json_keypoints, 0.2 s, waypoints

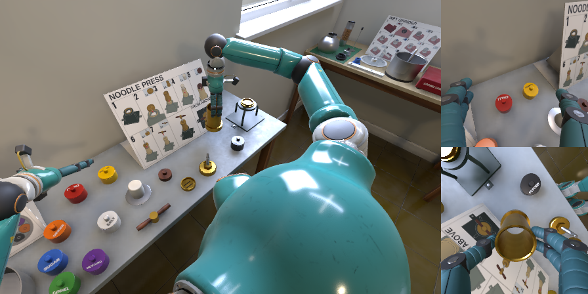R 485 -279 176, 0 -1 -100, -80 60 -1, 50, tips 0 -33 145, 12 33 146, -12 34 146. L 553 246 198, 71 -38 -60, -47 -88 0, 126, tips 0 75 145, 12 -74 147, -12 -74 147. Base. Camera -2 208 691, 46 -51 -73, -71 -71 5
{"right": {"points": [484.4, -277.0, 295.5, 512.8, -299.3, 175.9, 456.9, -257.7, 175.1], "thumb": [0.0, -32.9, 144.8], "index": [11.5, 33.3, 146.1], "middle": [-11.5, 34.4, 146.2]}, "left": {"points": [467.6, 291.5, 269.5, 518.0, 181.7, 197.9, 587.3, 310.4, 198.3], "thumb": [0.0, 75.1, 145.4], "index": [11.5, -74.1, 146.5], "middle": [-11.5, -74.1, 146.5]}, "base": [0.0, 0.0, 0.000]}

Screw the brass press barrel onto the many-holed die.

{"right": {"points": [487.5, -333.8, 315.7, 511.9, -348.5, 196.0, 464.0, -321.9, 195.5], "thumb": [0.0, 2.5, 131.0], "index": [11.5, 5.3, 138.1], "middle": [-11.5, 5.3, 138.2]}, "left": {"points": [467.3, 291.5, 269.6, 517.7, 181.7, 197.8, 586.9, 310.4, 198.3]}}
